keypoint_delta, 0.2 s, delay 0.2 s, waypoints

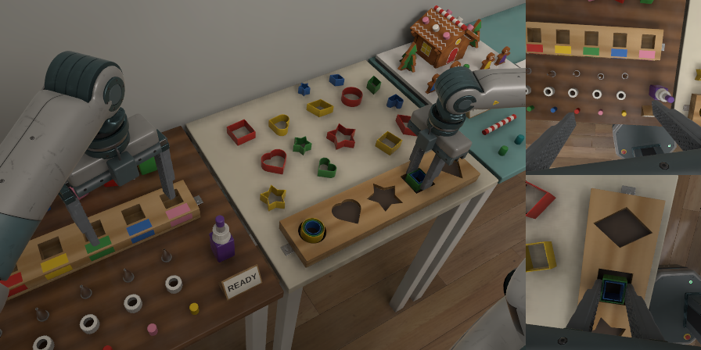R 377 822 668, 0 100 0, 49 0 -87, 38. L -200 612 417, 0 100 0, 76 0 65, 128. Base. Camera 865, 1 78 63, 100 -2 0

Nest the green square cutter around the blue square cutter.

R500501500490499518509500483 L500500499500500501500500501 B500500500
